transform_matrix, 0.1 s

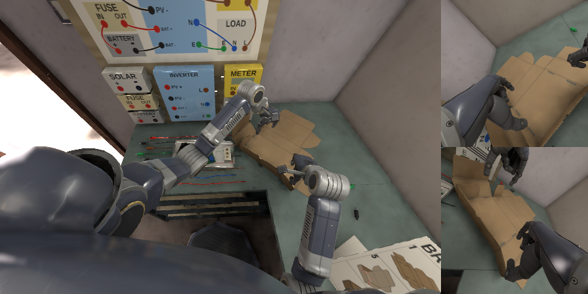R 443 -157 109, 7 1 -100, 100 5 7, 32, tips 16 14 108, 16 79 109, 6 44 74, -10 40 66, -22 39 60. L 587 -12 165, -4 -2 -100, -75 66 2, 50, tips 15 -3 124, 15 -91 125, 7 -43 75, -10 -40 66, -21 -39 60. Base. Head 20 55. Camera 100 25 665, 53 20 -82, 35 -94 0
right matrix: -0.051 0.996 0.074 0.443 0.999 0.051 0.011 -0.157 0.007 0.075 -0.997 0.109; gripper: 0.032; thumb: 0.016 0.014 0.108; index: 0.016 0.079 0.109; middle: 0.006 0.044 0.074; ring: -0.010 0.040 0.066; little: -0.022 0.039 0.060
left matrix: -0.663 -0.748 -0.037 0.587 -0.748 0.663 -0.016 -0.012 0.037 0.017 -0.999 0.165; gripper: 0.050; thumb: 0.015 -0.003 0.124; index: 0.015 -0.091 0.125; middle: 0.007 -0.043 0.075; ring: -0.010 -0.040 0.066; little: -0.021 -0.039 0.060
base: 0.000 0.000 0.000
head: 0.357 0.968

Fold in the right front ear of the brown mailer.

right matrix: 0.097 0.992 0.085 0.431 0.995 -0.098 0.013 -0.155 0.021 0.084 -0.996 0.107; thumb: 0.015 0.014 0.109; middle: 0.006 0.044 0.075; ring: -0.010 0.041 0.066; little: -0.021 0.039 0.060
left matrix: -0.771 -0.635 -0.046 0.587 -0.635 0.772 -0.021 -0.015 0.049 0.013 -0.999 0.162; thumb: 0.015 -0.002 0.124; middle: 0.006 -0.043 0.075; ring: -0.010 -0.041 0.065
